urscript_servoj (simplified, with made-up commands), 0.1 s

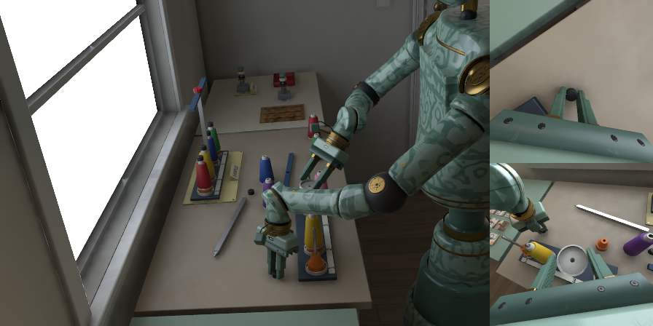R joints 44 28 -73 117 37 -83 -105, 439 -12 166, 61 36 -71, 51 -86 1, 57. L joints 52 17 -63 55 67 -90 -72, 546 197 15, 12 13 -98, 71 -70 -1, 21. Torso joints 436. Base. Camera 453 1366 936, 11 -89 -45, -99 -6 -11
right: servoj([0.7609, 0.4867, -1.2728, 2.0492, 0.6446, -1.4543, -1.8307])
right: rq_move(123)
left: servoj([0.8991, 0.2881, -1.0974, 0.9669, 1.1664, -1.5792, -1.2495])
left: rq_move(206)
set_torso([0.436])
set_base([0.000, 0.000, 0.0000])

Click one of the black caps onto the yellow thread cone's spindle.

right: servoj([0.7381, 0.4894, -1.2935, 2.0118, 0.5870, -1.3928, -1.8418])
right: rq_move(137)
left: rq_move(226)
set_base([0.000, 0.000, 0.0001])
